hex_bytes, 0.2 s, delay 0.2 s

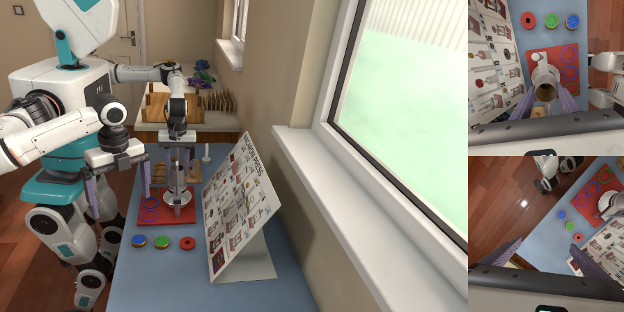R -252 520 625, 0 100 0, 73 0 68, 128. L -159 624 946, 0 100 0, -99 0 -16, 54. Base. Camera 786, 4 49 87, 100 -9 0

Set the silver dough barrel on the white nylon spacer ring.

8008008008008008000008008008008008008007E9800800800
